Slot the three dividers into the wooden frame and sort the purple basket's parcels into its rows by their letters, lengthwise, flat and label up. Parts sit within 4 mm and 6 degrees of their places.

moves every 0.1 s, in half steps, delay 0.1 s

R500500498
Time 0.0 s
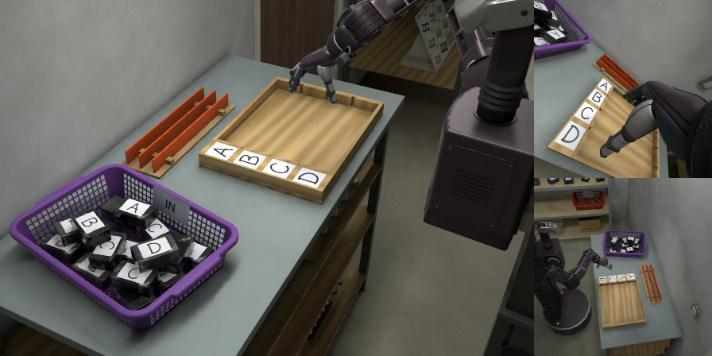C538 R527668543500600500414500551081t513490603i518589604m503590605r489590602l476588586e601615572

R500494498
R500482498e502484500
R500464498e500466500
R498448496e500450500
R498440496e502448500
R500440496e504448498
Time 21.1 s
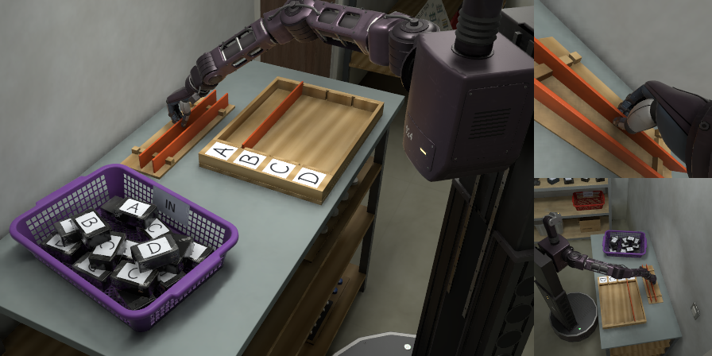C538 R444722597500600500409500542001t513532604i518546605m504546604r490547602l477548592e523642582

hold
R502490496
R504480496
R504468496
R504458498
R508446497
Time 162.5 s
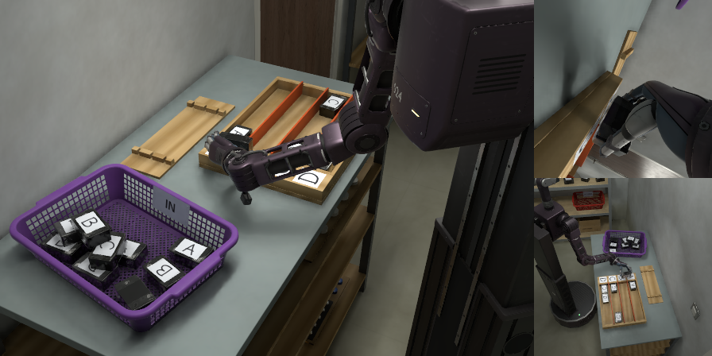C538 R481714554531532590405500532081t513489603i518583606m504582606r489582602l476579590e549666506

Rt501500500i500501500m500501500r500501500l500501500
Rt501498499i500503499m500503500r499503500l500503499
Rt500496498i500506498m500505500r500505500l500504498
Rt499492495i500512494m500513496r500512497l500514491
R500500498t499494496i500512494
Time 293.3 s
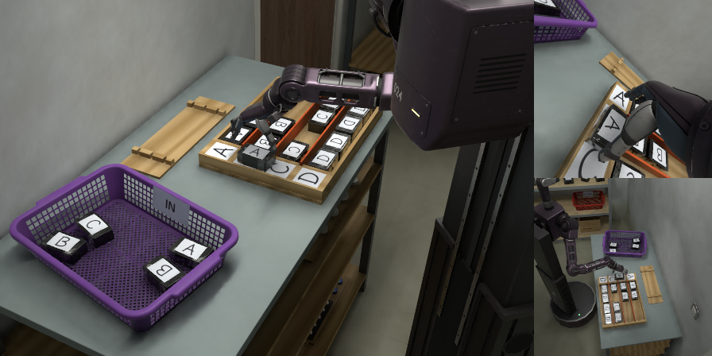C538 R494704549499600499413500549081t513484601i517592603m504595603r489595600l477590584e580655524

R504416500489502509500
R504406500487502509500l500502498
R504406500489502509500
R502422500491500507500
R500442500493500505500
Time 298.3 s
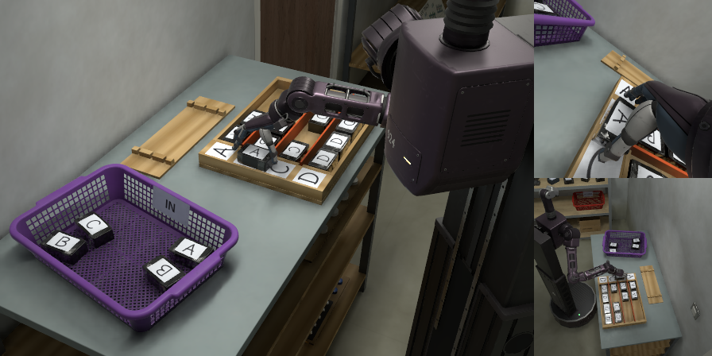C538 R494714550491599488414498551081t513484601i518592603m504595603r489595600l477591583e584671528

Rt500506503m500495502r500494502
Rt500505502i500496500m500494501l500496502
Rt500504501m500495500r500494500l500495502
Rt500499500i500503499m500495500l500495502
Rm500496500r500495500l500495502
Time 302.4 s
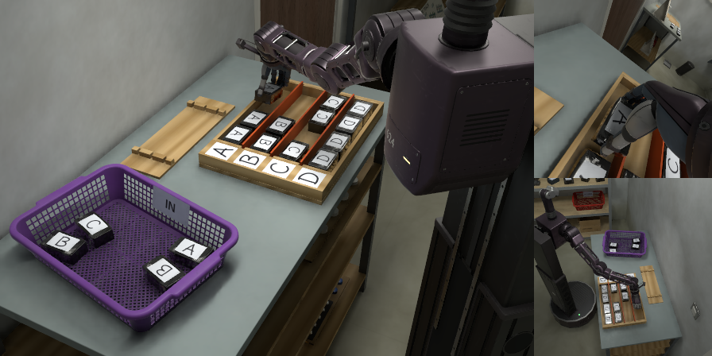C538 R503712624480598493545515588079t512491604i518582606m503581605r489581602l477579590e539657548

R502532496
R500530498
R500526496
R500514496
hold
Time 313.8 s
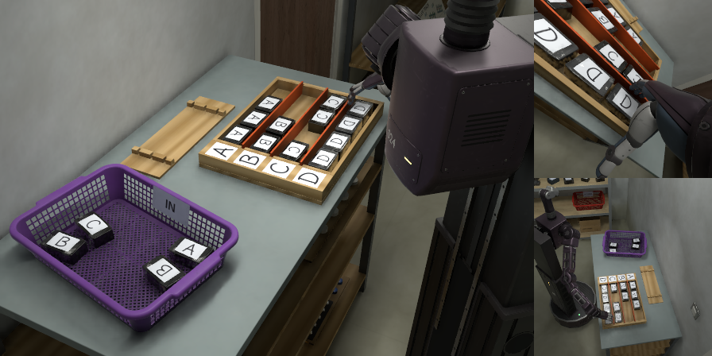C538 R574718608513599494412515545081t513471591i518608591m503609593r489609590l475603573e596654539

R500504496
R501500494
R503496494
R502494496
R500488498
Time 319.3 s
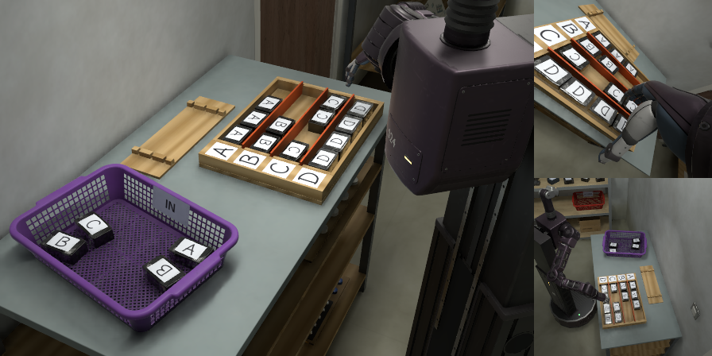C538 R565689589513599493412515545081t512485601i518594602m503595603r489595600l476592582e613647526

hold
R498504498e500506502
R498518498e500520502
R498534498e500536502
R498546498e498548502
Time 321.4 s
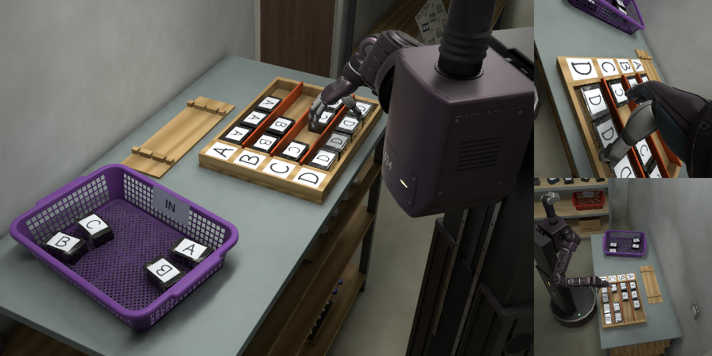C538 R542701563511599506401512488081t513485600i518594602m503595603r489595600l476592582e612659526

R407504394500434504500
R407504394501432506500
R408504396501432506500
R408502396499432506500e420494574
R407504394497434506500e401490580
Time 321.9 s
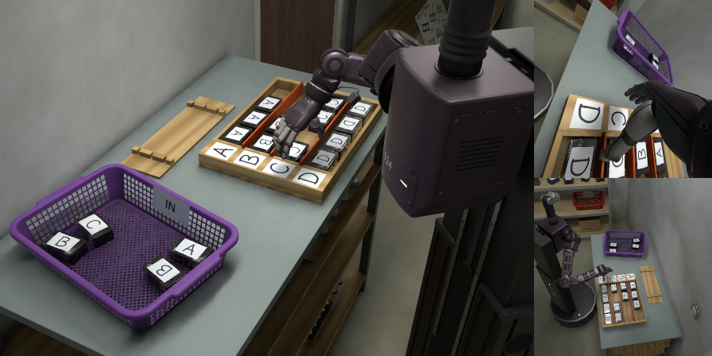C538 R520702539503599511422509438081t513485600i518594602m503595603r489595600l476592582e601662536

R408504396497434506500
R408504396497434506500
R406502396497432506500e347490558
R406504396497434506500e336478549
R412504402496436504500e332472533
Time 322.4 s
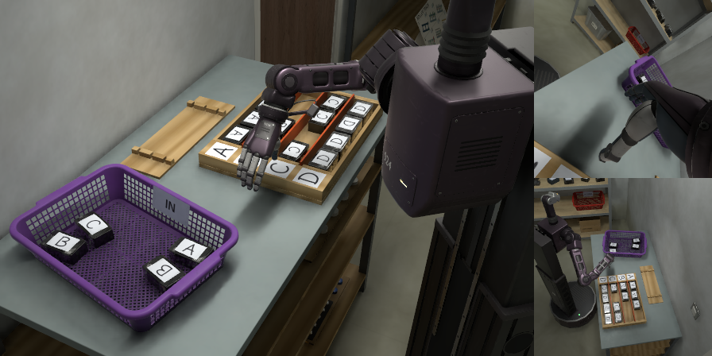C538 R498703515493599508465505407081t513485600i518594602m503595603r489595600l476592582e574661553

R415504407496440504500e336478511
R420502415496444504500e348484492
R426502424498450504500e372510471
R427502426496450504500e387542444
R422504415496446504500e382552421
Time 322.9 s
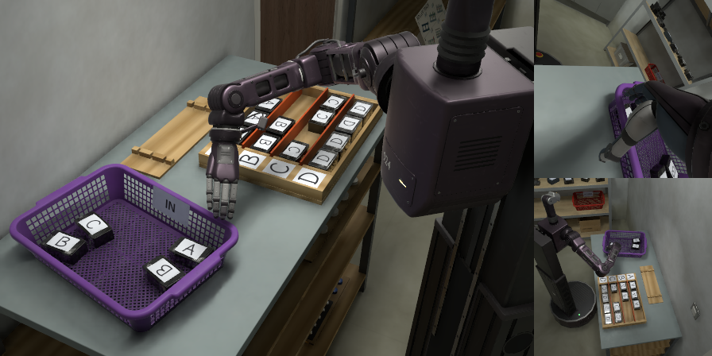C538 R480704495489599502510503401081t513485600i518594602m503595603r489595600l476592582e537657555

R415504405494438503500e367530408
R408504398494434503500e355490404
R408504400494436501500e353456402
R419518413496444502500e373448402
R435534431498454502500e404458403
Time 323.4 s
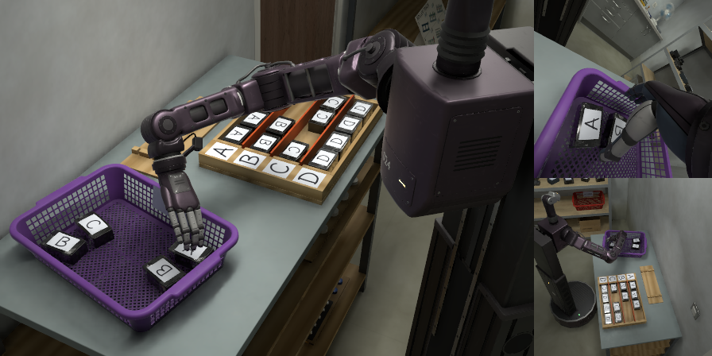C538 R460706473490599491557498418081t513485600i518594602m503595603r489595600l476592582e506660534

R460548456498470504500e439478425
R480550478500484502500e469490451
R495536493
R500516500
hold
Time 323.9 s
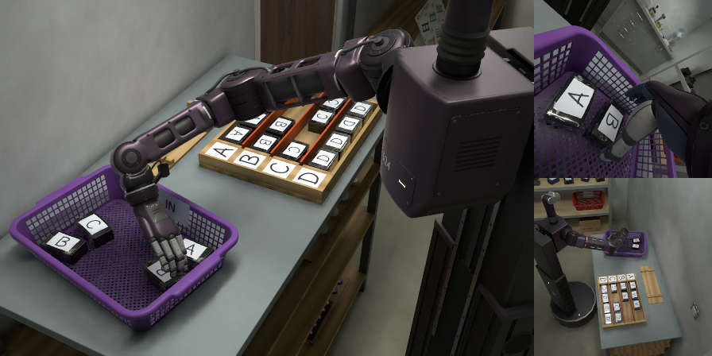C538 R452715465491599488571498430081t513485600i518594602m503595603r489595600l476592582e492655518

hold
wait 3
R504498498
hold
hold
hold
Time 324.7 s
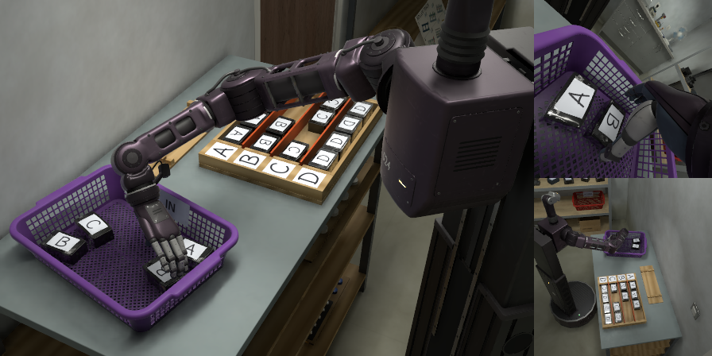C538 R452715465491599488571498430081t513485600i518594602m503595603r489595600l476592582e492655518

R504518498e500502498
R504536496e497504490
R504546496500498502500e495504485
R502538498e495502485
R502526500e495502489
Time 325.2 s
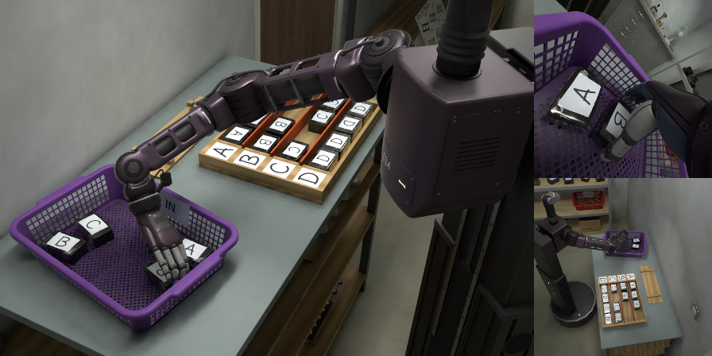C538 R453721465490599488571498430081t513485600i518594602m503595603r489595600l476592582e491656517

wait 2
R502498498
hold
Rt500504503i500494503m500495503r500495503l500495504
hold
Rt500504503i500494503m500495502r500495502
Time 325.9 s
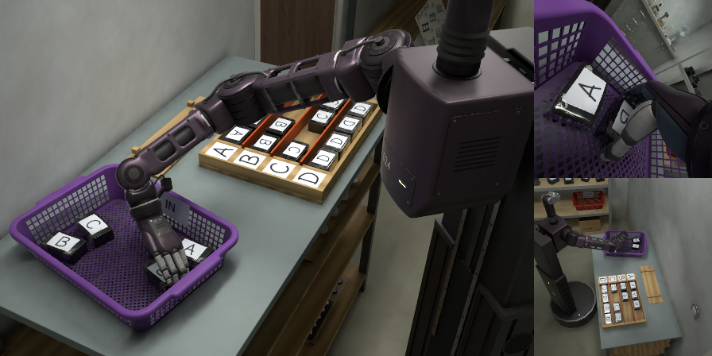C538 R453724465490599488572498430081t512485601i518593602m503594603r489594600l476592583e491656515

Rt500506502i500496501m500494500r500494500l500496502
Ri500496501m500495500r500495500l500497502
Rt500504501m500495500r500495500
Rt500499500i500501500m500495500r500495500
Rm500495500r500495500l500497501
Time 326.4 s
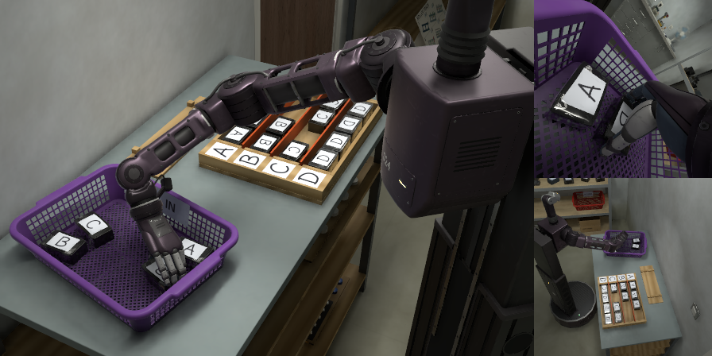C538 R453724465490599488572498430081t512490603i518586605m503585605r490585602l476585587e491656515

Rm500495500r500495500l500496502
Rt500505501i500499500m500500501r500499500l500496502
R502498498t500512503i500495501m500499500r500499500
Rt500518504i500493502m500498500r500499500
R502490498m500496500r500498500
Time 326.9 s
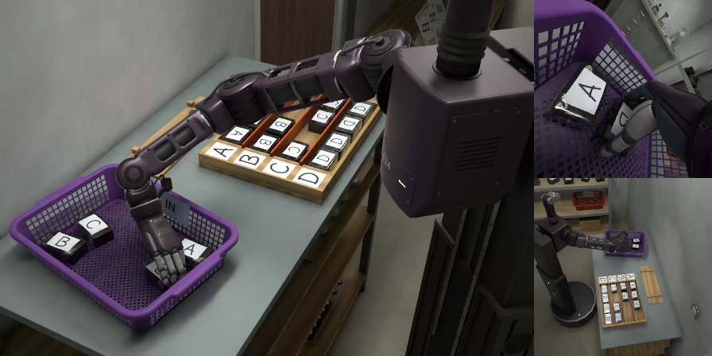C538 R453724465490599488572498430081t513489603i518585606m503582606r489581602l477581589e491656515

R502472498t500519504i500492501m500493500l500497501
R504442502500504500500t499518503r500497501e497462532
R507412507500508500500m500492500r500496501e499444548
R516394520498518500500e511436571
R527394535498532500500
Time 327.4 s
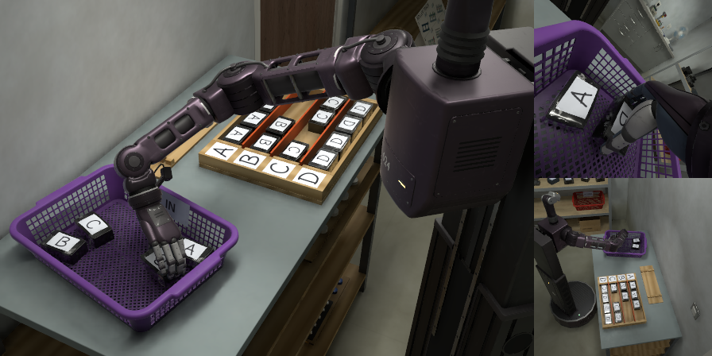C538 R453715466490599488570499429079t513491604i517583606m503582605r489582602l477577591e491650520

R537416554498546498500
R545444567496558498500t498517503r501497500
R551474572496562498500
R553492574496564500500
R551500574498564500500
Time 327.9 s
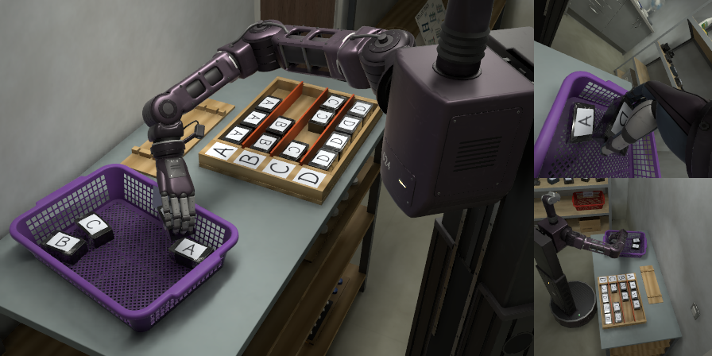C538 R462698480486599491534496406079t512491604i517583606m503582605r490582602l477577591e509637548

R551502574496564500500
R551502574496564500500
R551504574496564500500
R551504574498564500500
R549504573498566500500
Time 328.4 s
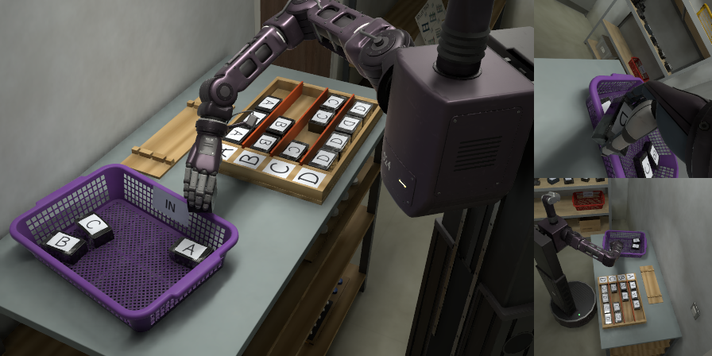C538 R472698496483598496488494401079t512491604i517583606m503582605r490582602l477577591e527629559

R547504571498562502500
R543502565498558502500
R542502561498554502500
R540502562498554502500
R539502568498558502500
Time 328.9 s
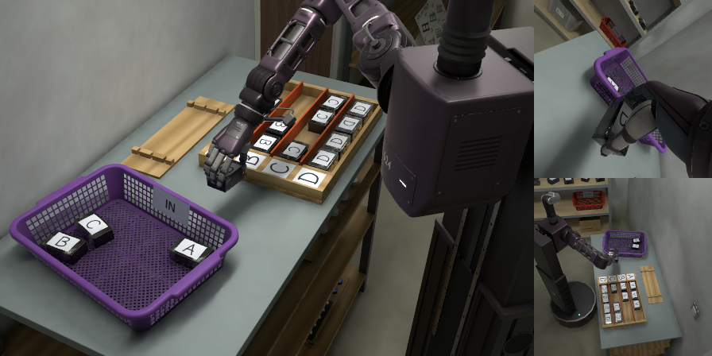C538 R483699514482598503442492419079t512491604i518583606m503582605r490582602l477577591e544617564

R541504573498564502500
R542506575498566502500
R542506577500566502500
R542506579500566502500e614556472
R540504581500566502500
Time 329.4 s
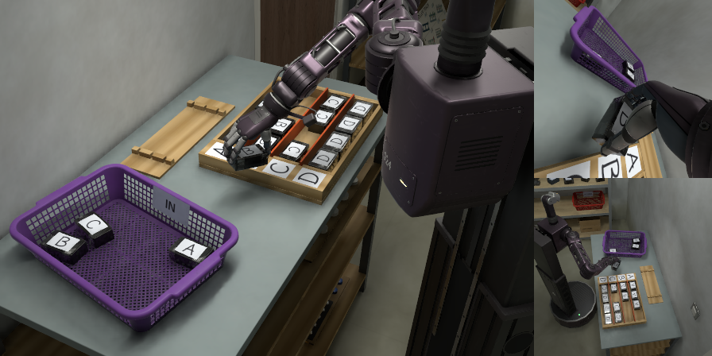C538 R493700532483598510411489457079t512491604i517583606m503582605r490582602l477577591e571624563

R538504582500566504500
R537504584502564502500
R536504582502564502500e554536467
R535504584502566502500e534514479
R531504584502566502500e513498493
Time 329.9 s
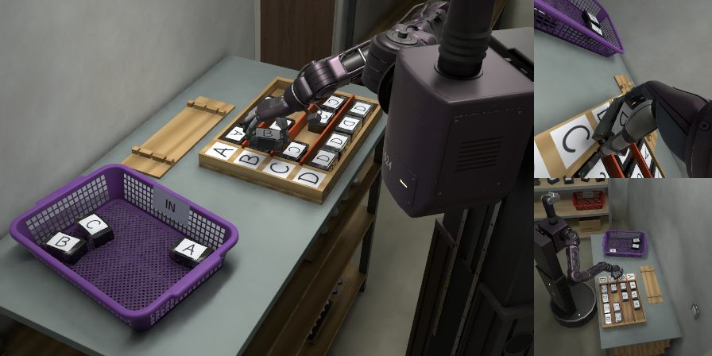C538 R502702551489598517401487508079t512491604i517583606m503582605r490582602l477577591e591636555

R531504588504566502500e498486504
R529502587504564502500e487480511
R529502589504564502500e478470518
R529502589504564502500e470476519
R527502589504564502500
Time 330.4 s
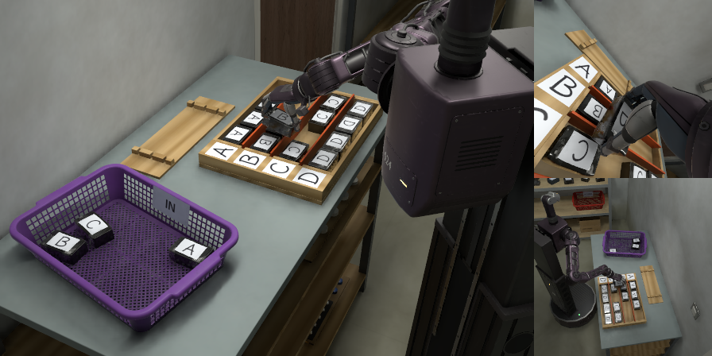C538 R510703573498597522419485557079t512491604i518583606m503582605r490582602l477577591e591633555

R527502591504566500500
R527502591504566500500
R527504591504566500500
R525504591504566500500t499516503i500494501r499496501
R524504593504566500500e448512517
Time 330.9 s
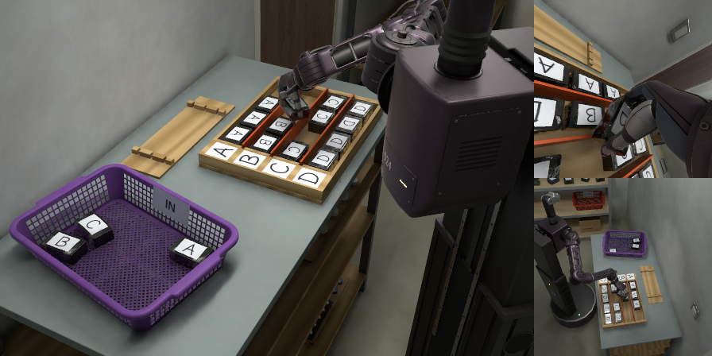C538 R518704594509597523459482589079t512491604i518583606m503582605r490582602l477577591e585635558

R524502593502566500500e427490525
R526502593502566498500r500498500e411468529
R526502593504566498500e395460527
R525504591504564498500e383466520
R522504583504558498500e376478511
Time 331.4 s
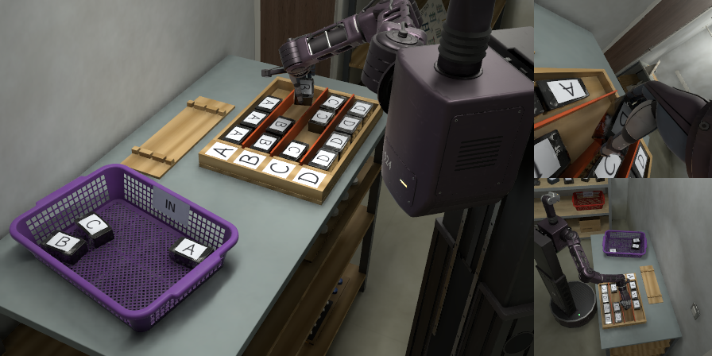C538 R525705617520597517510481598079t512491604i517583606m503582605r489582602l477577591e569632563

R519506568502548498500e379494503
R511512545502532498500e386494494
R505518527502518500500e391494489
R501520512502508500500r501497501e407502482
R500514502502504500500
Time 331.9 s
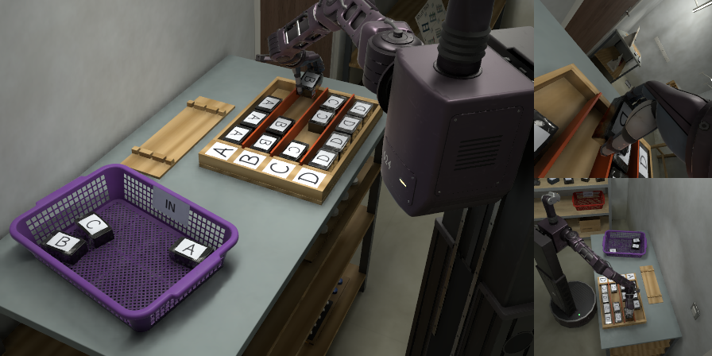C538 R529708631526596510543479588079t512491604i517583606m503582605r489582602l477577591e543628564

R498506498
hold
hold
Ri501494501r500498500
R501496494
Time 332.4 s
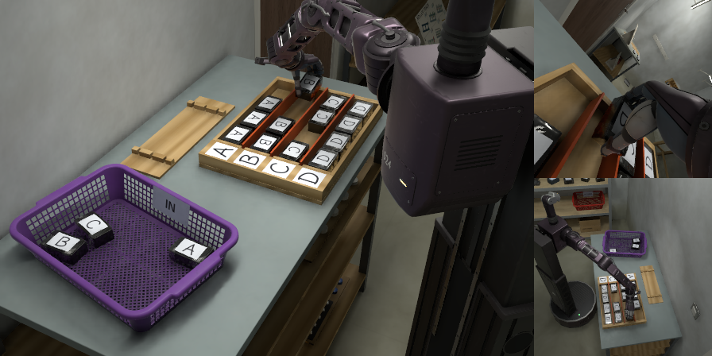C538 R529710632526596511544478587079t512491604i517583606m503582605r490582603l477577591e536629562

hold
hold
hold
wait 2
R499494492
hold
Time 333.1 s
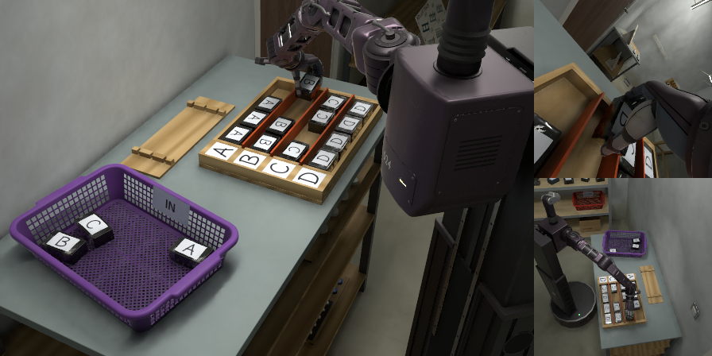C538 R529710632526596511544478587079t512491604i518583605m504582605r490582602l477577591e536629562

hold
hold
R503508494
R503520494
R503530494
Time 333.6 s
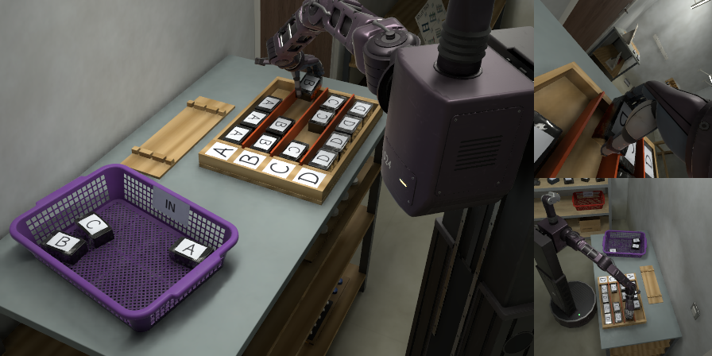C538 R529711632526596511544478587079t512491604i518583605m504582605r490582602l477577591e536629562

R500530496
R500528496
R501524494
R501514494
Rt499515503i500494501
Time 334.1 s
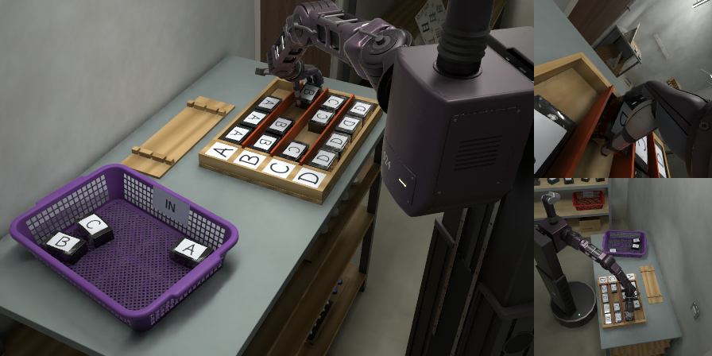C538 R529719631526596511544478587079t512491604i518583605m504582605r490582602l477577591e528635559

hold
hold
hold
R496498498e500512500
R494500499e500516498
R494500497
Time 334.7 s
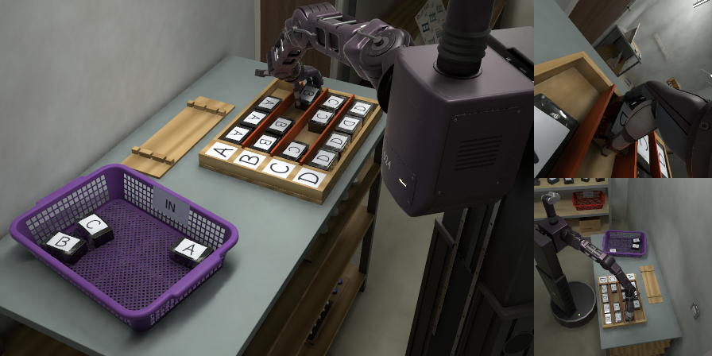C538 R529719632526596511544478587079t512491604i518583605m504582605r490582602l477577591e527637559

hold
hold
hold
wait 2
R502496498t500507502i500497501m500496501r500499500
R504496500t501500500i500499500m500499500r500499500
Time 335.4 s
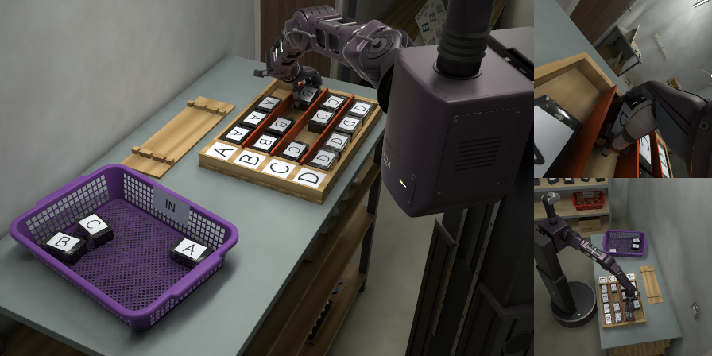C538 R528719632526596511544478587080t512490603i518583605m504582605r490582602l477577591e527638558

R504496504t500498499i500502500m500502500r500502500l500501500
R504496504t500497498i500504500m500505500r500504500l500503499
R504494502t498493496i500511496m500513497r500512497l500510495
R504488500t500494496i500509496m500511497r500511497l500514492
R502470498t500499499e521472512
